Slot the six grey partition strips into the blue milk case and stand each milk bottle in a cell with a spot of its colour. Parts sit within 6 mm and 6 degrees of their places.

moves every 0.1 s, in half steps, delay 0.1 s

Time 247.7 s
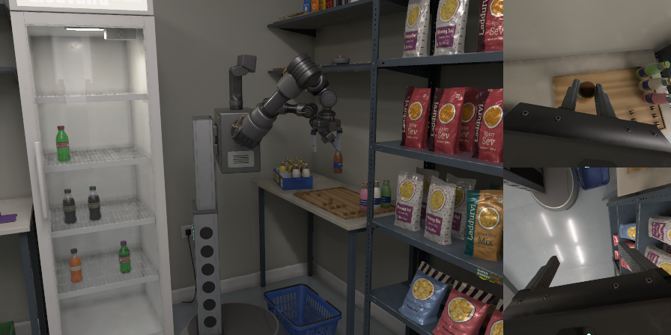C511 R580575720500600500591500542110e550493666 L626603908561579505508500400029e526539925

L394462601500492500500
L391466599498492499500
L387472597498494499500
L383478596500494500500
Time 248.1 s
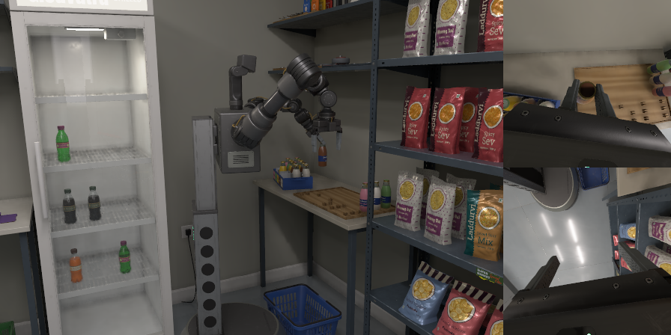C511 R580575720500600500591500542110e550493666 L605597928561579507512500401029e503541935

L380478594500494500500
L382480588500492500500
L381480585501492498500
L378484585501494498500
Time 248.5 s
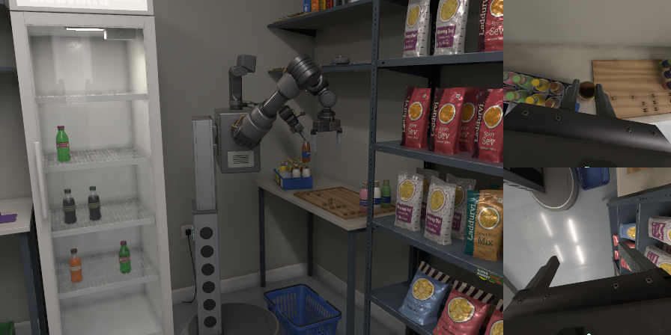C511 R580575720500600500591500542110e550493666 L582594945561579511517500401029e480549939

L377500580500494500500
L381526575500494500500e406564487
L404558559500494500500e417562485
L436584538e437556485
